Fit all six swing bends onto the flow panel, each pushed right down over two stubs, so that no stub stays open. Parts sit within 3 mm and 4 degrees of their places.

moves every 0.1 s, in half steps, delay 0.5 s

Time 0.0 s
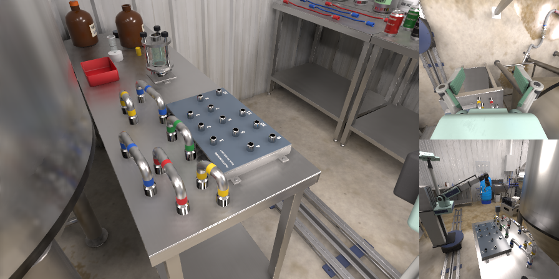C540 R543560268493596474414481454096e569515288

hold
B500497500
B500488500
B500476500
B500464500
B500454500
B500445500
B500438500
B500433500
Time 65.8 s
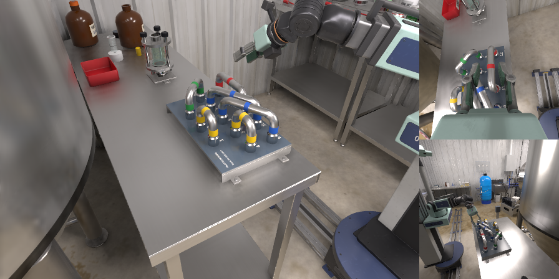C540 R528580447446565554583531546038e581550410

hold
hold
hold
hold
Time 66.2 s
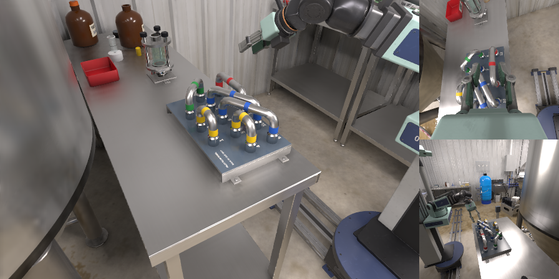C540 R530575445446565554583531546038e583546409

hold
hold
hold
hold
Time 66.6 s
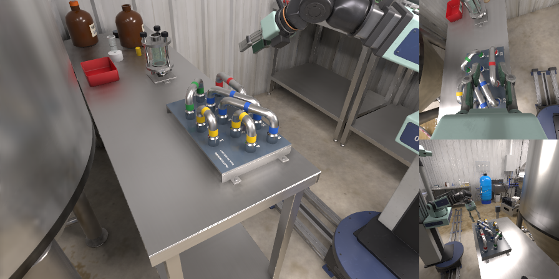C540 R530575445446565554583531546038e583546408

hold
hold
hold
hold
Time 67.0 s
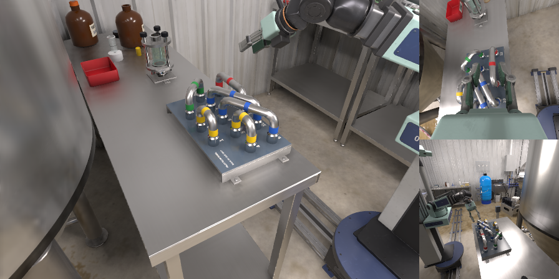C540 R530575445446565554583531546038e583546408

done
